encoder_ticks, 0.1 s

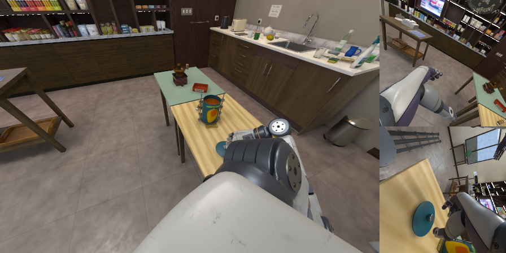R joints -42 10 77 124 95 -93 -111, 175 -493 76, 51 -27 -82, 48 88 1, 35, tips 15 12 124, 15 81 125, 6 43 74, -10 40 66, -22 39 60. L joints 59 20 -12 105 56 -88 72, 607 93 427, 10 -86 -49, -99 -14 4, 96, tips 15 12 123, 21 -106 124, 4 -106 125, -13 -107 122, -28 -104 102. Torso joints 680. Base. Head -52 45. Camera 100 -63 593, 44 -55 -71, -78 -62 0
1571,2160,2922,3462,3124,991,785,35,15,12,124,15,81,125,6,43,74,-10,40,66,-22,39,60,2719,2278,1908,3242,2681,1042,2865,96,15,12,123,21,-106,124,4,-106,125,-13,-107,122,-28,-104,102,680,0,0,2048,1461,2565

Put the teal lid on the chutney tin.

1573,2159,2917,3458,3120,993,781,34,15,15,124,15,79,125,6,43,74,-10,40,66,-21,39,60,2719,2278,1908,3242,2681,1042,2865,96,15,12,123,21,-106,124,4,-106,125,-13,-107,122,-28,-104,102,680,0,0,2048,1461,2565
